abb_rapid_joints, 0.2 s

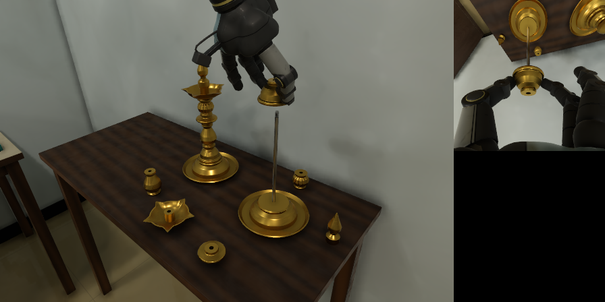R joints -6 31 -8 129 -32 -10 -55, 689 2 326, 48 2 -87, 2 100 4, 47, tips 0 -39 175, 30 94 176, 0 32 178, -30 94 176. Torso joints 697. Camera 346 -462 522, 40 77 -50, 88 -48 -4
MoveAbsJ [-6.2,30.9,-7.8,128.6,-31.9,-9.8,-55.2], vmax, fine, tool0;
g_MoveTo 47.4;
Set_thumb [0.0,-38.6,175.3];
Set_index [30.3,94.4,175.8];
Set_middle [0.0,32.1,177.7];
Set_ring [-30.3,94.4,175.8];
Set_torso [697.4];

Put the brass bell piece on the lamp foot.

MoveAbsJ [-6.8,31.5,-8.5,128.6,-31.6,-10.4,-55.4], vmax, fine, tool0;
g_MoveTo 32.7;
Set_thumb [0.0,-11.4,166.8];
Set_index [30.3,94.5,175.8];
Set_middle [0.0,-8.1,160.7];
Set_ring [-30.3,94.5,175.8];
